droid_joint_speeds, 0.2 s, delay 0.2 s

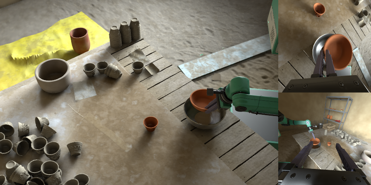R joints 47 56 -30 89 -46 76 -68, 457 -105 416, 8 96 -25, 100 -6 6, 80. L joints -42 51 44 114 -102 73 9, 370 353 135, 43 -23 -87, 20 -92 33, 6. Torso joints 497. Camera 451 1330 1250, 15 -67 -72, -98 -17 -4

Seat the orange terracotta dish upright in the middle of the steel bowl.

[0.00, 0.00, 0.00, 0.00, 0.00, 0.00, 0.00, 0.00, 0.01, 0.00, -0.02, -0.02, 0.00, -0.01, -0.01, 1.00, 0.000]
